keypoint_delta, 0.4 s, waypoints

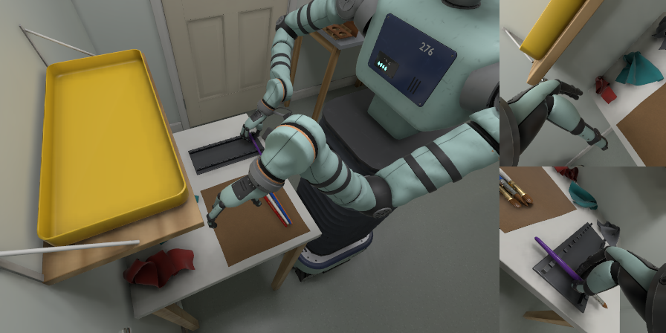R 29 684 637, 0 100 0, -91 0 -41, 11, tips 13 28 105, 17 51 106, 3 53 105. L -15 464 230, 0 100 0, 92 0 40, 81, tips 13 10 103, 18 -89 104, 3 -90 105. Base. Camera 709, 2 80 59, 100 -3 0

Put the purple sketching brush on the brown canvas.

R500500500490500495510500505t500501499i500498499m500493500 L500500500500500500500500500 B500500500
